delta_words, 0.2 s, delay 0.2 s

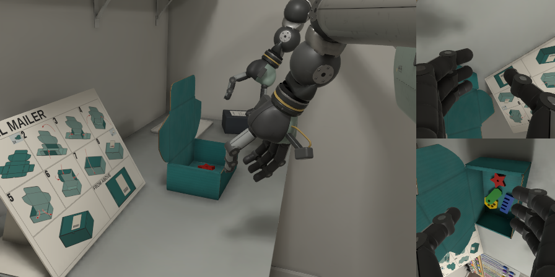R 114 257 1079, -52 86 -1, 84 50 -22, 64, tips 0 -42 145, 23 40 147, 0 40 147, -23 40 147. L 88 272 632, -36 89 27, -84 -19 -51, 39, tips 0 33 145, 23 -24 147, 0 -24 147, -23 -24 146. Base. Camera 1325, 2 33 94, 100 -7 0

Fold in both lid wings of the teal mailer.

R right 1 close 1t500500500i500501500r500501500 L right 1 up 1 tipaway 0 open 1t500501500i500500500m500500500r500500500 B500506487
